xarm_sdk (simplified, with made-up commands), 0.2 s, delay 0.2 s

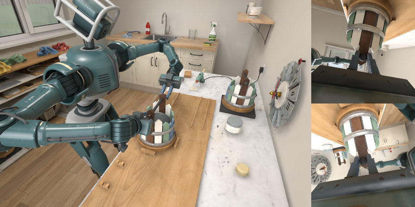R 403 -185 1066, 0 89 -46, -100 0 0, 22. L 404 39 1067, -1 -88 -47, 100 -1 -1, 22. Base. Camera 637 -705 1501, -30 80 -53, 93 36 2
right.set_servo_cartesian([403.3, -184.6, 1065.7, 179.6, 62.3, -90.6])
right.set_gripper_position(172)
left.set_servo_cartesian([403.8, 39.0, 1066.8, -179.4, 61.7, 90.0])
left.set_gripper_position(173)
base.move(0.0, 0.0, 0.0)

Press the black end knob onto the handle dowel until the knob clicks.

right.set_servo_cartesian([403.2, -178.8, 1065.8, 179.7, 62.3, -90.1])
right.set_gripper_position(2)
left.set_servo_cartesian([403.9, 31.2, 1066.9, -179.3, 61.8, 90.1])
left.set_gripper_position(0)
base.move(-0.1, 0.0, 0.0)
